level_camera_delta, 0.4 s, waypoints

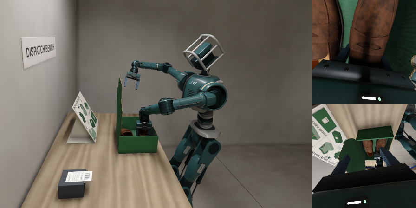R -173 391 1725, -8 87 -50, 95 21 22, 90. L -28 681 1404, -2 99 17, 99 -1 13, 72. Base. Camera 733, 3 29 96, 99 -10 0

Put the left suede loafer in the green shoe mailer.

R500500500 L500517499500500500491
